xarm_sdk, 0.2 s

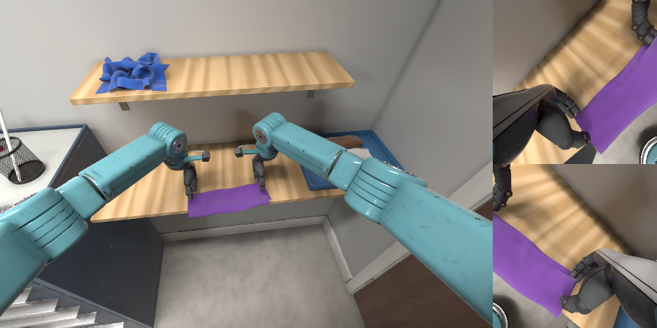R 556 -104 40, -45 0 -89, 89 1 -45, 40, tips 16 19 124, 21 74 125, 4 74 126. L 548 115 40, -46 0 -89, -89 -1 46, 40, tips 15 -19 124, 21 -74 126, 4 -74 125. Base. Camera 124 -9 613, 67 -8 -74, -12 -99 0
right.set_servo_cartesian([556.2, -104.2, 40.1, -153.1, 0.1, 90.5])
right.set_gripper_position(352)
right.move_thumb(15.5, 19.1, 123.9)
right.move_index(21.1, 73.7, 125.4)
right.move_middle(4.5, 74.1, 125.6)
left.set_servo_cartesian([548.0, 114.6, 40.3, 152.9, 0.0, -89.6])
left.set_gripper_position(355)
left.move_thumb(15.3, -19.0, 124.4)
left.move_index(21.5, -74.0, 125.6)
left.move_middle(4.1, -74.2, 125.5)
base.move(0.0, 0.0, 0.0)

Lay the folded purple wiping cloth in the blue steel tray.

right.set_servo_cartesian([556.8, -104.2, 50.8, -155.7, -0.1, 90.5])
right.set_gripper_position(355)
right.move_thumb(15.7, 18.5, 124.7)
right.move_index(21.1, 73.6, 125.4)
left.set_servo_cartesian([548.8, 114.6, 50.9, 156.0, 0.1, -89.6])
left.set_gripper_position(354)
left.move_thumb(15.5, -18.5, 124.5)
left.move_index(21.5, -73.9, 125.6)
left.move_middle(4.1, -74.3, 125.6)
